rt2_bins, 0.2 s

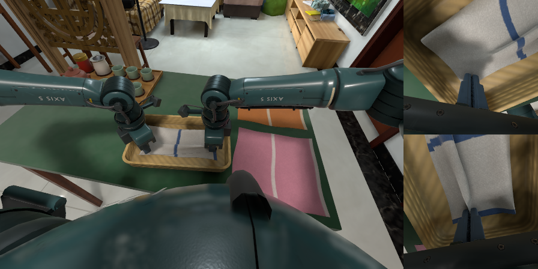R 393 44 20, 0 0 -100, 99 15 0, 3. L 343 247 21, -1 -1 -100, -59 -81 1, 2. Base. Head 12 52. Camera 103 16 455, 60 13 -79, 21 -98 0

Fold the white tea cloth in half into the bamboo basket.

0 128 127 127 128 128 128 243 128 129 127 128 128 128 245 128 128 128 128 128
